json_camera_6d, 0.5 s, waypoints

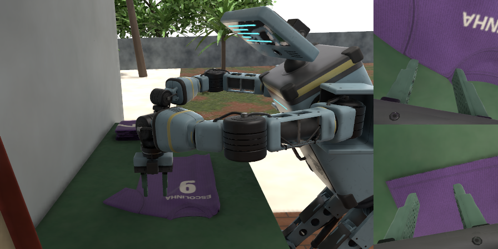R -97 88 1431, 3 96 28, 100 -3 0, 47. L -95 204 1019, 3 96 28, 100 -2 -2, 47. Base. Camera 539, -3 -96 -27
{"right": {"position": [-0.097, 0.088, 1.431], "rotation": [-0.005, -0.276, 0.961, 0.999, -0.033, -0.004], "gripper": 0.047}, "left": {"position": [-0.095, 0.204, 1.019], "rotation": [0.008, -0.278, 0.961, 1.000, -0.023, -0.015], "gripper": 0.047}, "base": [0.000, 0.000, 0.000]}

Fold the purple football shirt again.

{"right": {"position": [-0.096, 0.139, 1.446], "rotation": [-0.013, -0.277, 0.961, 0.999, -0.035, 0.003], "gripper": 0.047}, "left": {"position": [-0.093, 0.254, 1.033], "rotation": [0.008, -0.278, 0.961, 1.000, -0.022, -0.015], "gripper": 0.047}, "base": [0.000, 0.000, 0.000]}
